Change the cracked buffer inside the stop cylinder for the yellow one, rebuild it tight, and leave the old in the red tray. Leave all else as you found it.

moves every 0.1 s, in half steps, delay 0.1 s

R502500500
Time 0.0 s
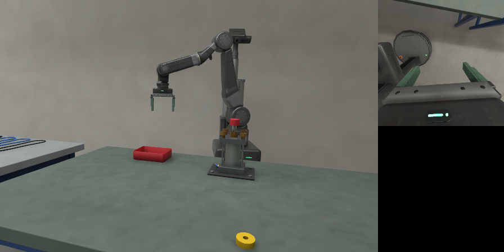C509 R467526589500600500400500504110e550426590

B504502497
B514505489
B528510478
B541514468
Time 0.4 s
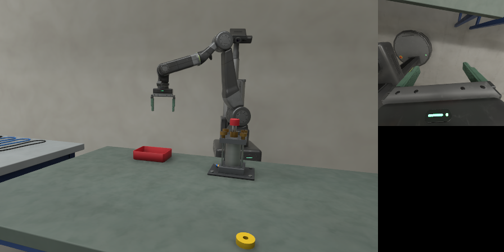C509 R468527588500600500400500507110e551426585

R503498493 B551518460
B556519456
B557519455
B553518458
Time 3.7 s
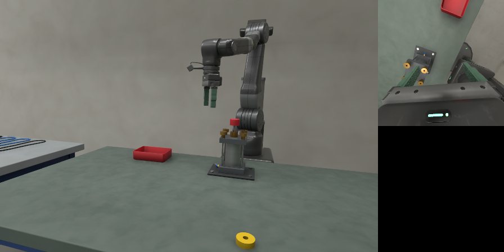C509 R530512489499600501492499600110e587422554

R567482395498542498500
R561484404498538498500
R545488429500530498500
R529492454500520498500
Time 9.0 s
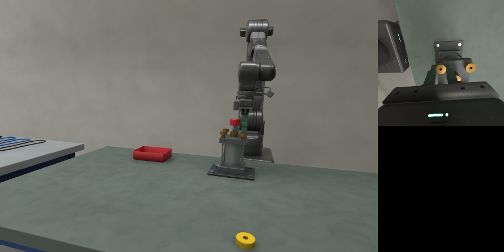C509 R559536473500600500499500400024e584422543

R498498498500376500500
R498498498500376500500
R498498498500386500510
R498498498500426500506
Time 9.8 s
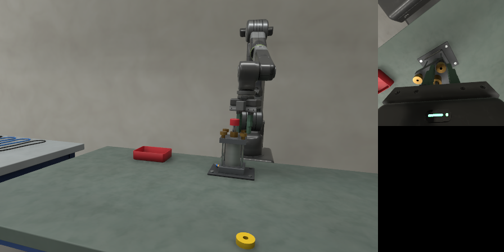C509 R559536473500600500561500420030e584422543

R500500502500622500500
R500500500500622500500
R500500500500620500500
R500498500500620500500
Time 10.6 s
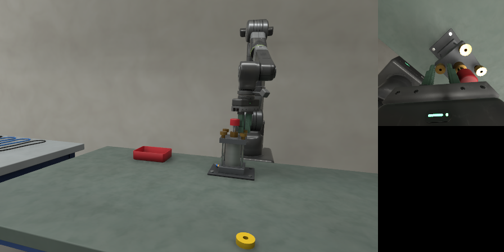C509 R559536473500600500409500458030e584422543

R500500500500620500500
R500500500500620500500
R500500500500622498500
R500500500500622498500
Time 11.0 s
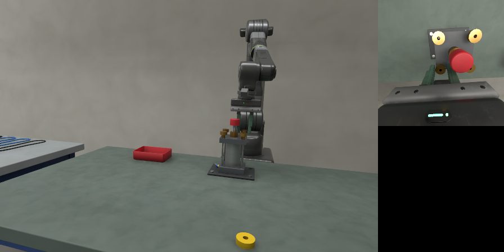C509 R559536473500600500411500545030e584422543

R500500500500620500500
R500498500500620500500
R500498502500622500500
R500500502500622500500
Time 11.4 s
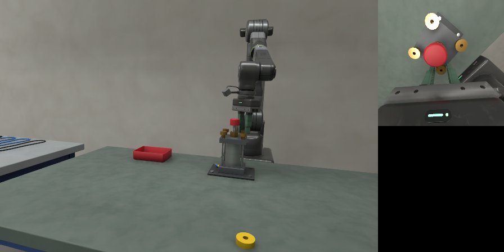C509 R559536473500600500480500598030e584422543

R500500500500620500500
R500500500500620500500
R500500500500620500500
R500500502500620500500
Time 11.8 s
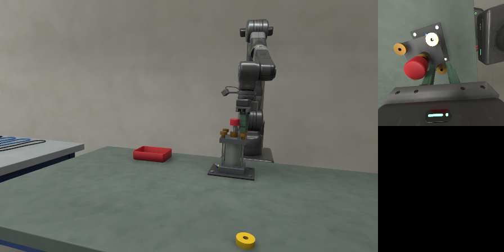C509 R559536473500600500563500577030e584422543

R500498500498614500470
R500498500498574500500
R500500500500528500500
hold
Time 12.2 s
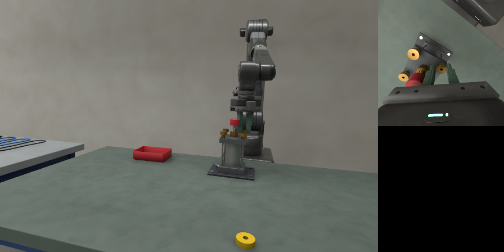C509 R560536473500600500595500533024e584422543

R498500498500500500500
hold
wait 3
R498500498500450500500
R498500498500400500500
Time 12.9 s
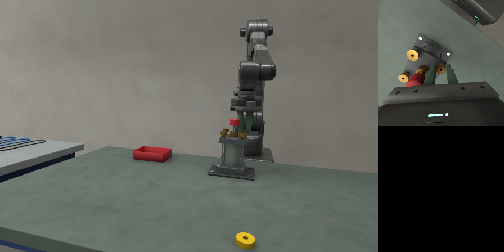C509 R560536473500600500584500554024e584422543

R498500498500378500500
R498500498500376500500
R498500498500376500500
R498500498500378500500
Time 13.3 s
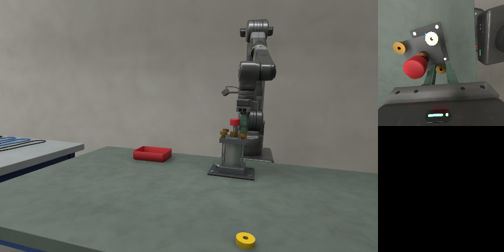C509 R560536473500600500522500598024e584422543

R498500498500378500500
R498500498500376500500
R498500498500376500500
R498500498500376500500
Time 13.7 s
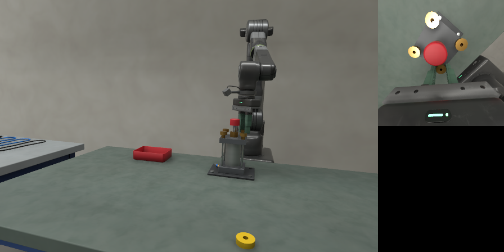C509 R560536473500600500438500579024e584422543

R498500498500376500500
R498500498500376500500
R498500498500376500500
R498500498500376500500
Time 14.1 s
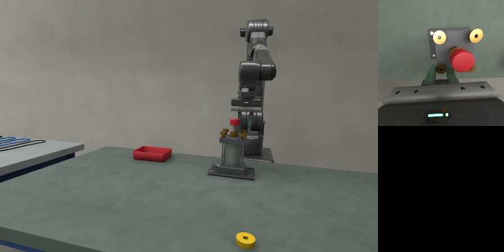C509 R560536473500600500401500489024e584422543

R498500498500376500500
R498500498500378500500
R498500498500378500500
R498500498500376500500
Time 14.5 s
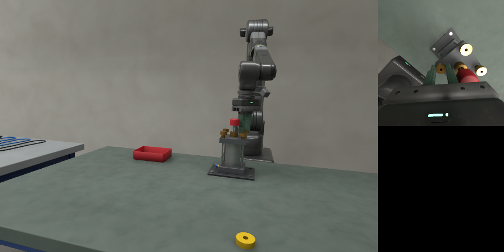C509 R560536473500600500437500423024e584422543

R498500498500376500500
R498500498500376500500
R498500498500376500500
R498500498500376500500
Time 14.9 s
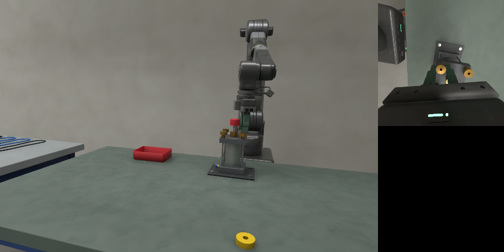C509 R560536473500600500521500402024e584422543

R498500498500376500500
R498500498500384500510
R498500498500426500506
R498500498500478500500
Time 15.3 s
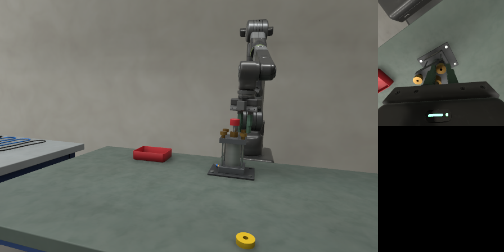C509 R560536473500600500582500443026e584422543

R498500500500542500500
R498500502500592500500
R500500502500614500500
R500500500500620500500
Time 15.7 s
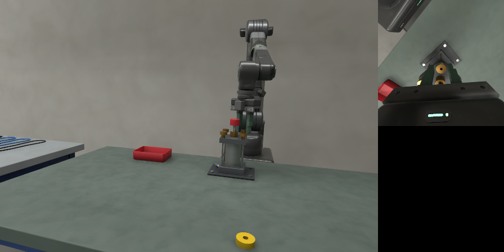C509 R559536473500600500542500409034e584422543

R500500500500622500500
R500500500500620500500
R500500500500620500500
R500500500500622500500
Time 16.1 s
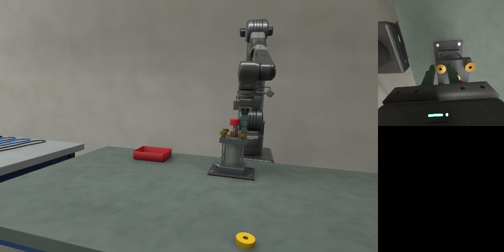C509 R559536473500600500455500411030e584422543

R500500500500622500500
R500500500500620500500
R500500502500620500500
R500498502500620498500
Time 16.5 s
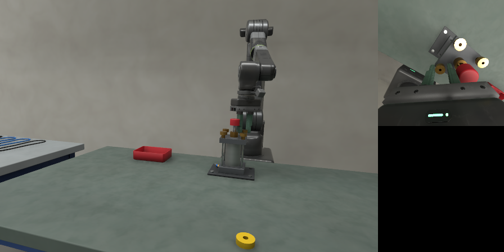C509 R559536473499600500402500480030e584422543

R500498500500620498500
R500500500500622500500
R500502500500622500500
R500500502500620500500
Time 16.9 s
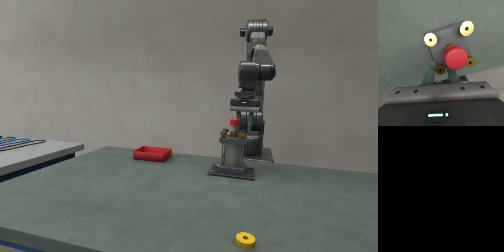C509 R559536473500600500423500564030e584422543

R500500502500620500500
R500500500500622500500
R500500500500622500500
R500500500500620500500
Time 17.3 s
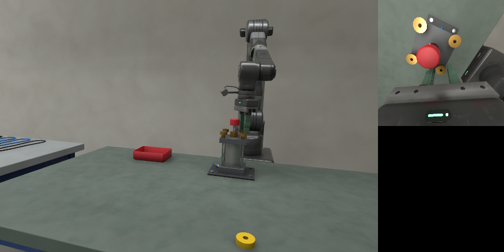C509 R559536473500600500502500600030e584422543

R500498500500620500500
R500498500500620500500
R500500500498620500500
R500500502498614500470
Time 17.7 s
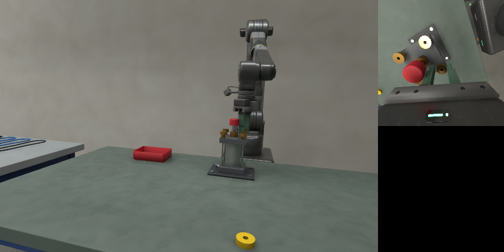C509 R559536473500600500585500553030e584422543

R500500502500574500500
R500500500500528500500
R500500500500506500500
hold
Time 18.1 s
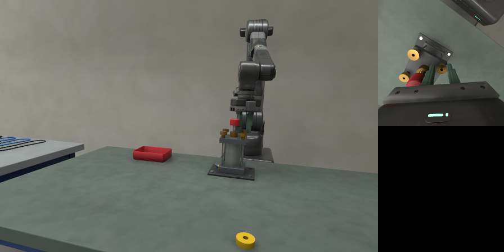C509 R560536473500600500595500532024e584422543

hold
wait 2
R498500500500450500500
R498500500500400500500
R498500500500378500500
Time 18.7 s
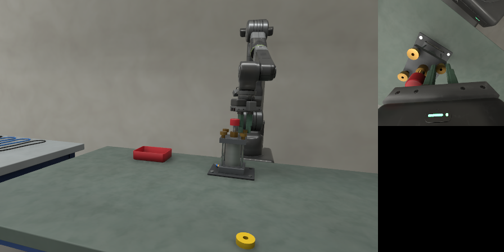C509 R560536473500600500584500554024e584422543

R498498500500376500500
R496498501500378500500
R496498501500378500500
R496498501500376500500
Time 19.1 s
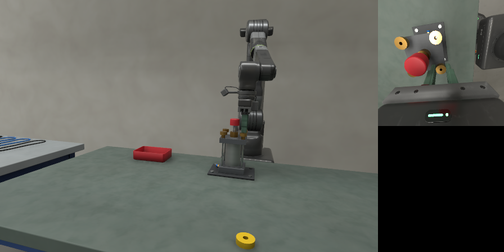C509 R560536473500600500512500599024e584422543

R496498501500376500500
R496498501500378500500
R496498501500378500500
R496498501500376500500
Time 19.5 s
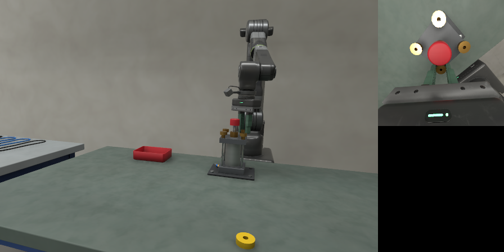C509 R560536473500600500430500571024e584422543

R496498501498376500500
R496498501498378500500
R496498501500378500500
R496498501500376500500
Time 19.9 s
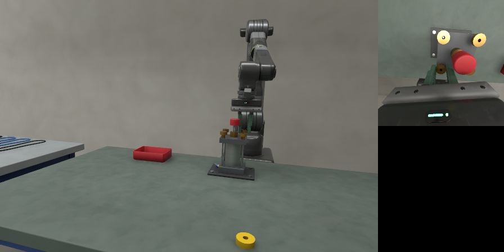C509 R560536473500600500401500490024e584422543

R496498501500376500500
R496498501500378500500
R496498501500378500500
R496498501500376500500
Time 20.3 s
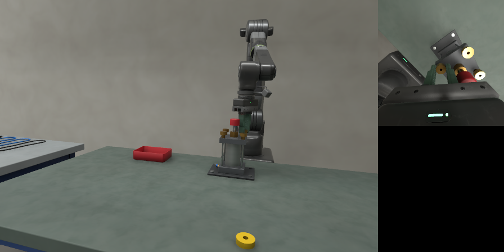C509 R560536473500600500446500416024e584422543

R496498499500376500500
R496498499500376500500
R496498499498378500500
R496498499498378500500
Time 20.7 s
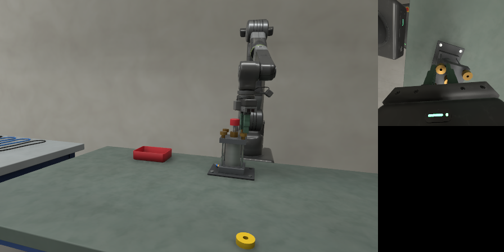C509 R560536473500600500532500405024e584422543

R496498499498384500510
R496498501498424500506
R496498501500478500500
R496498501500542500500
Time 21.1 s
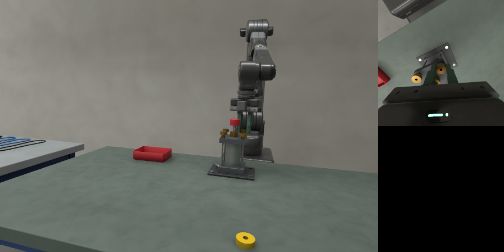C509 R560536473500600500583500444024e584422543

R498498500498592500500
R500500500498616502500
R500500500500620500500
R500500500500620500500
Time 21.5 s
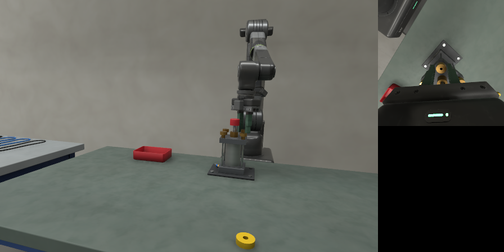C509 R559536473500600500531500405030e584422543

R500500502500622500500
R500500502500622500500
R500500500500620500500
R500500500500620500500
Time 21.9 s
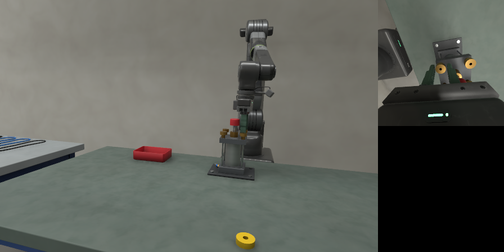C509 R559536473500600500445500417030e584422543

R500500500500620500500
R500498500500622498500
R500498500500622498500
R500500502500620500500
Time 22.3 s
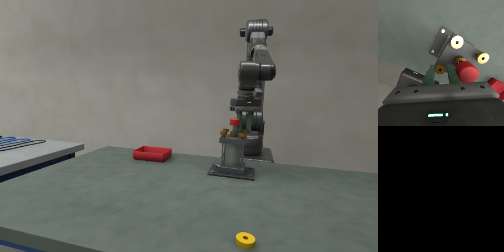C509 R559536473500600500400500491030e584422543

R500500502500620500500
R500500500500620500500
R500500500500622500500
R500500500500622500500
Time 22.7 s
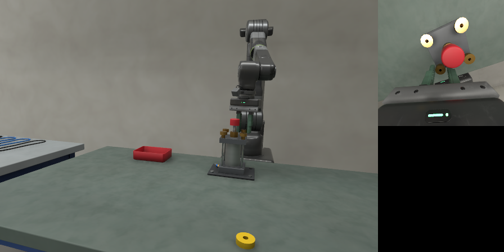C509 R559536473500600500430500572030e584422543

R500498500500620500500
R500498500500620500500
R500500502500622500500
R500500502500622500500
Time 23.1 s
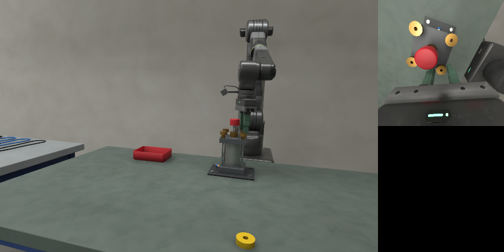C509 R559536473500600500524500597030e584422543

R500500500498620500500
R500500500498620500500
R500500502500612500470
R500500500500572500500
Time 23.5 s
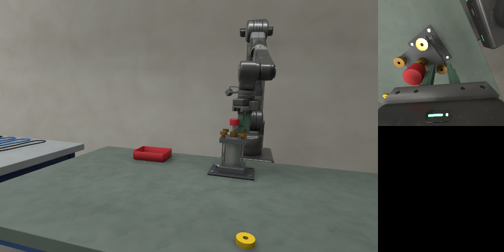C509 R559536473500600500585500553030e584422543

R500500500500530500500
hold
hold
hold
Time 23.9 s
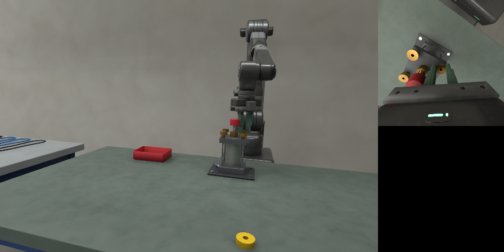C509 R560536473500600500595500532023e584422543

hold
R496498501500450500500
R496498501500400500500
R496498501500378500500
R496498501500376500500
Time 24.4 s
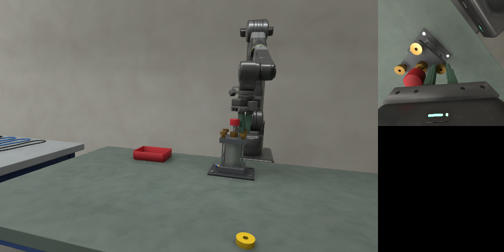C509 R560536473500600500571500571023e584422543

R496498501500376500500
R496498501500376500500
R496498501500376500500
R496498501500378500500
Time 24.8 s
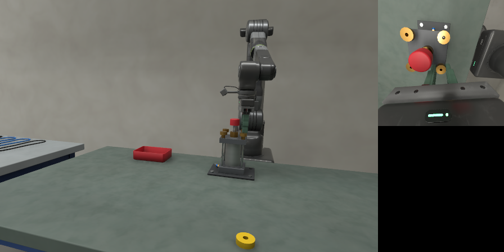C509 R560536473500600500489500599023e584422543

R496498501498378500500
R496498501498376500500
R496498501500376500500
R496498501500376502500
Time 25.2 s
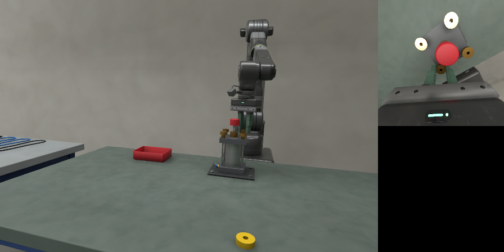C509 R560536473501600500416500554023e584422543

R496498501498376500500
R496498499498376500500
R496498501500378502500
R496498501500378502500
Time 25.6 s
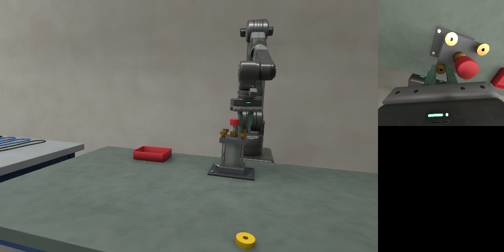C509 R560536473500600500405500467023e584422543

R496498501498376500500
R496498501498376500500
R496498501500376502500
R496498501500376502500
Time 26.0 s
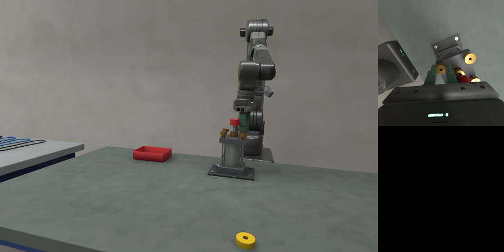C509 R560536473500600500466500406023e584422543

R496498501500376500500
R496498501498378500500
R496498501498378500500
R496498501500384500510
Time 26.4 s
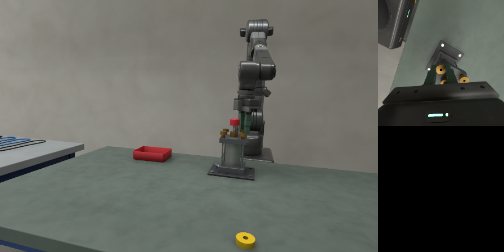C509 R560536473500600500552500415023e584422543

R496498501498424500507
R496498501498476500500
R496498501500542500500
R496498501500592500500
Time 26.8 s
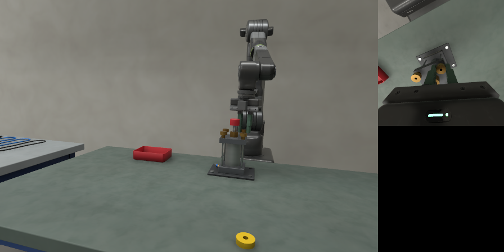C509 R559536473500600500580500441030e584422543

R500500500500616500500
R502500500500620500500
R500500500500620500500
R500500502500620500500
